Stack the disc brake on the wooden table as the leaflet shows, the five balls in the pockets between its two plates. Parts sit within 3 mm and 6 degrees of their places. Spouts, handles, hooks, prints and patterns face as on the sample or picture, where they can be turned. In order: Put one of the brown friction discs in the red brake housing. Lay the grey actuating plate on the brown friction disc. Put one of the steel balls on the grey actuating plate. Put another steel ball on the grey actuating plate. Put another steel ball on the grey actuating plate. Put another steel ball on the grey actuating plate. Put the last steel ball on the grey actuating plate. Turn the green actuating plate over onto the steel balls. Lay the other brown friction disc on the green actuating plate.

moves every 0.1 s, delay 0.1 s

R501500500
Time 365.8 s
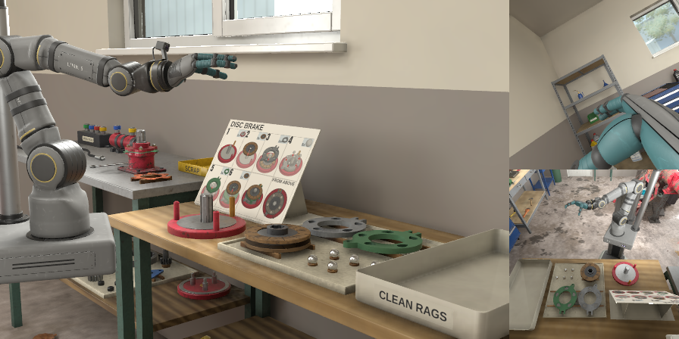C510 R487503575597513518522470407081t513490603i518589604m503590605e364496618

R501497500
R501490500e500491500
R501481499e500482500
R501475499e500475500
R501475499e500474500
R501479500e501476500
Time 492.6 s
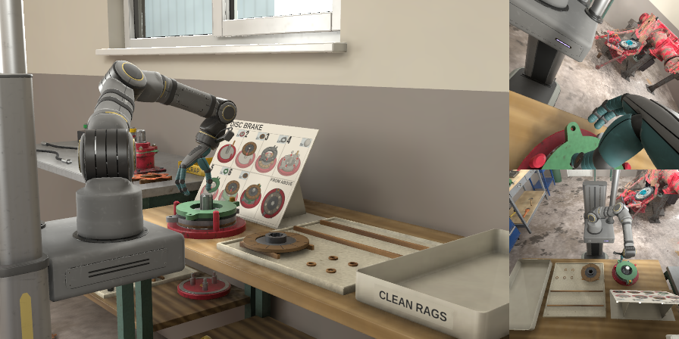C510 R464582667518598493405516475046t512510604i520568605m505569605e426513627

R520500487494522501500
R520500488493522501500
R520500488493522502500
R520501488494521502500
R520501487494522503500
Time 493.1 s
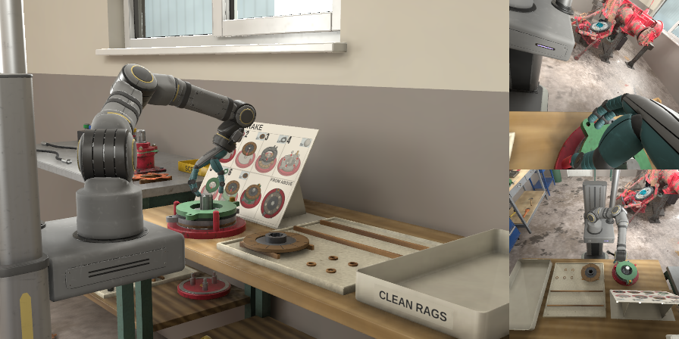C510 R472582661512597478401514506046t512510604i520568605m505569605e432514628

R521501487494522503500
R521501487494522503500
R521501487495522503500e522500496
R520501487495522504500e523499494
R521501487495522504500
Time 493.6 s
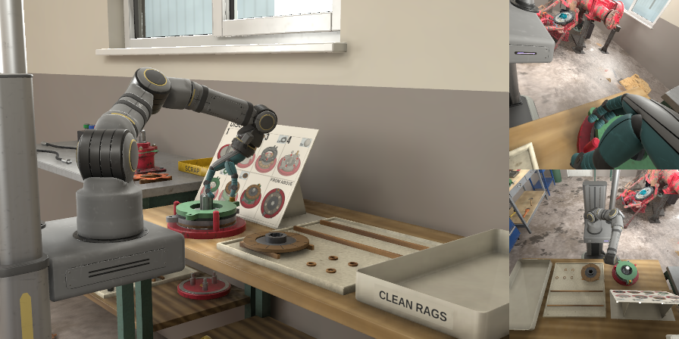C510 R480582656498594467408511537046t512510604i520568605m505569605e440516628

R521501487495522505500
R521502487496522505500e523501493
R521502486496521505500e524499490
R521502486496521506500
R521502486497522506500
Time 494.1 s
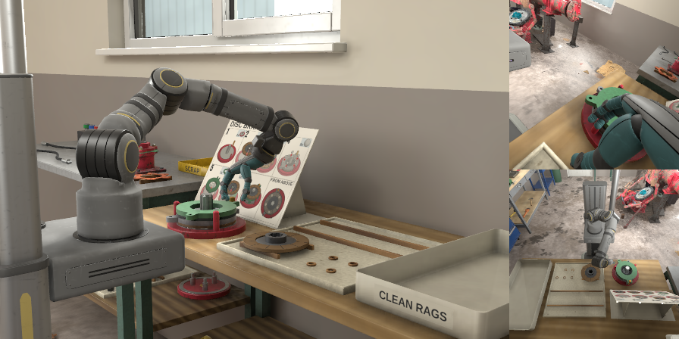C510 R488583650480591464425509565046t512510604i520568605m505569605e450516625

R521502486497522506500
R521503485497522506500
R521503485497522506500
R521504485498522506500
R521504485499522506500
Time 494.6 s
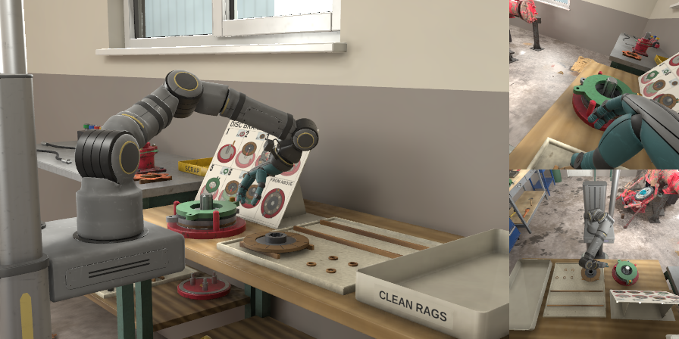C510 R497584644460587470449507586046t512510604i520568605m505569605e459518621

R521505485499522507500
R521505485500522507500
R520505485500522507500
R520505485500522507500t500499500i500501500m500501500
R520505484500522506500
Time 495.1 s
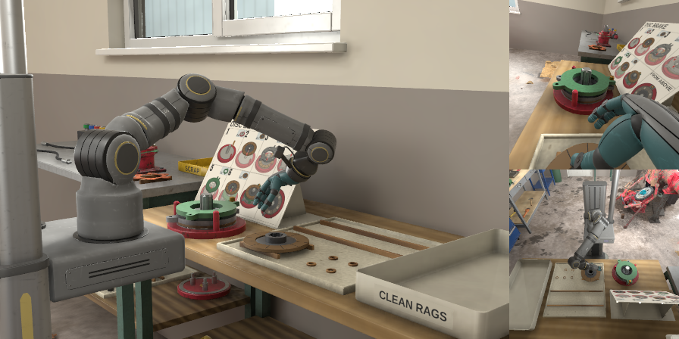C510 R505586639444581485480504598046t512510604i520568605m505569605e467520616

R520506484501522506500t500497500i500503500m500503500
R520506484501522505500
R520507484502522505500i500503500
R520507484502522504500t500496500i500504500m500503500
R520507484503522503500t500498500i500502500m500502500
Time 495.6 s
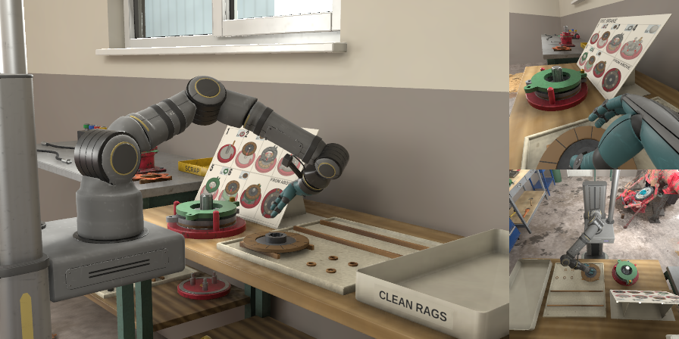C510 R514589633435576506513503599051t512508604i520571605m505571605e473521611

R519507484503522503500t500494500i500505500m500505500
R518507484503522503500t500498500i500502500m500502500
R517507485502521503500t500494500i500506500m500506500
R516507487502519503500t500498500i500502500m500502500
R513506490502514502500t500495500i500505500m500505500
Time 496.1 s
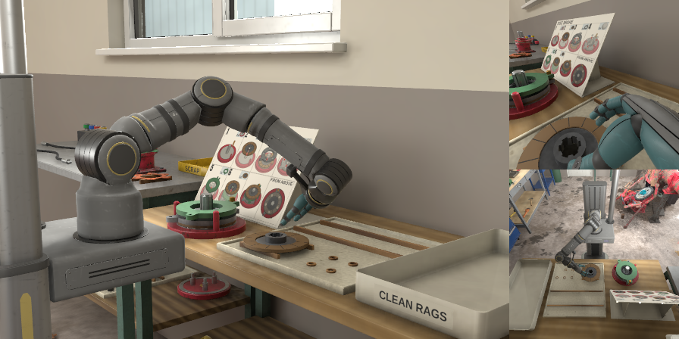C510 R522592627437572531544500590061t512503604i520576605m505576605e477521606

R509504493502510502500i500503500
R505502496
hold
hold
hold
